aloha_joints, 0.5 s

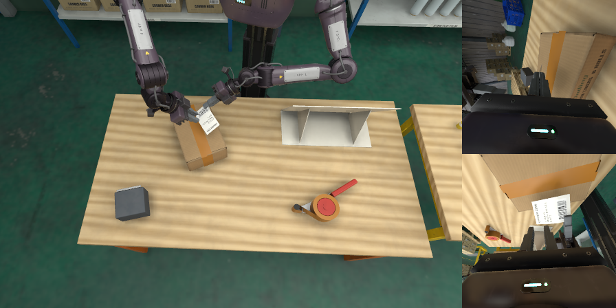R joints 99 28 -118 72 -59 47 19, 531 -103 262, -29 46 -84, -85 -52 1, 20. L joints 33 36 -81 112 3 -34 135, 428 -99 194, 54 -67 -50, -32 39 -86, 0. Torso joints 846. Base. Camera 1016 205 1153, -39 -13 -91, -31 95 -1
[0.573, 0.620, -1.419, 1.962, 0.048, -0.585, 2.357, 0.00, 1.734, 0.487, -2.064, 1.253, -1.038, 0.820, 0.326, 0.18, 0.846, 0.000, 0.000, 0.000]

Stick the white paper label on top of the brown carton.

[0.569, 0.618, -1.423, 1.962, 0.053, -0.581, 2.348, 0.00, 1.670, 0.473, -2.070, 1.220, -0.996, 0.789, 0.313, 0.18, 0.846, 0.000, 0.000, 0.000]
